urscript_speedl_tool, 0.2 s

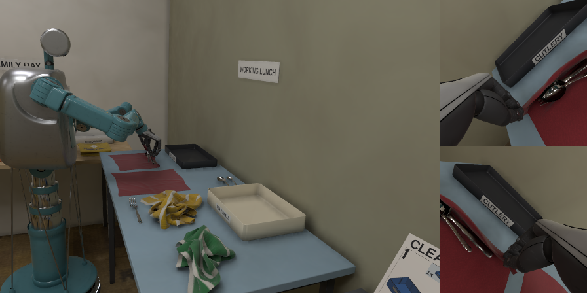R -324 487 1718, 0 100 0, 92 0 38, 0, tips 15 40 125, 21 49 125, 5 49 125. L -421 486 1952, 0 100 0, -92 0 -39, 0, tips 13 -41 125, 21 -46 124, 7 -48 126. Base. Camera 551, 1 24 97, 100 -5 0

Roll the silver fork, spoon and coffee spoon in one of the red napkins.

speedl(in_tool([-0.002, -0.037, 0.025, 0.00, 0.00, 0.00]), a=5) # right
rq_move(255) # right
set_thumb([0.000, 0.000, 0.000]) # right
set_index([0.000, 0.000, 0.000]) # right
set_middle([0.000, 0.000, 0.000]) # right
speedl(in_tool([0.001, 0.037, 0.023, 0.00, 0.00, 0.00]), a=5) # left
rq_move(255) # left
set_thumb([0.000, 0.000, 0.000]) # left
set_index([0.000, 0.000, 0.000]) # left
set_middle([0.000, 0.000, 0.000]) # left
set_base([0.000, 0.000, 0.00])
